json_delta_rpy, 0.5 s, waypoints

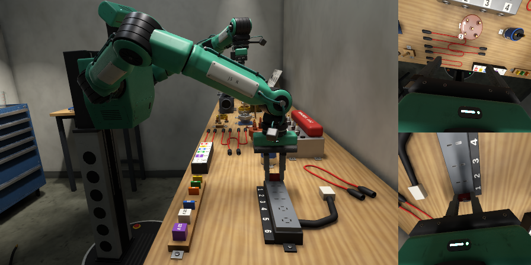R 667 -444 57, 0 -1 -100, -100 -1 0, 28. L 586 20 298, 0 0 -100, 0 -100 0, 110. Base. Camera 581 -1149 377, -16 95 -26, 99 15 -7

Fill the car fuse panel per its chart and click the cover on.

{"right": {"position": {"x": -1.2, "y": 0.6, "z": -20.8}, "rotation": {"roll": 0.4, "pitch": 0.5, "yaw": 0.0}, "grip": 0.00}, "left": {"position": {"x": 2.4, "y": -0.4, "z": -1.3}, "rotation": {"roll": 0.0, "pitch": 0.1, "yaw": 0.0}}, "base": {"forward": 0.0, "left": 0.1, "turn_left": 0.0}}
